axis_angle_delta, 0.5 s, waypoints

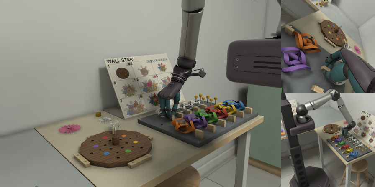R 507 -82 28, 0 0 -100, 0 100 0, 7, tips 15 36 124, 24 58 125, 7 58 125, -10 40 60, -21 39 55. Base. Camera -92 581 339, 74 -62 -24, -65 -76 -3

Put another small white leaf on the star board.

position: 1.0 5.1 7.4; rotation: 0.00 -0.03 1.00 4.5; gripper: 0.0; thumb: 0.2 1.5 -0.5; index: -0.1 -0.7 -0.2; middle: -0.1 -0.7 -0.4; ring: 0.0 0.1 -0.3; little: 0.0 0.1 -0.3
base: 0.0 0.0 0.0
